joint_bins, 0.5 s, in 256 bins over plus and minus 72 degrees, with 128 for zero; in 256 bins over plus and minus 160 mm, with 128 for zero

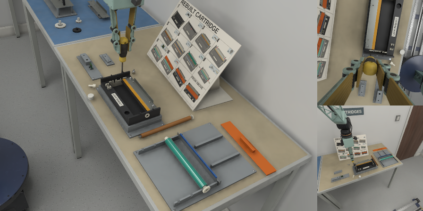R joints 24 25 108 0 47 66, 656 -278 182, 0 0 -100, -100 0 0, 31. Torso joints 15. Base. Camera 197 -1220 818, 43 62 -66, 86 -50 8

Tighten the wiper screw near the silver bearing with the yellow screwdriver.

128 123 123 128 138 123 31 128 128 128 128
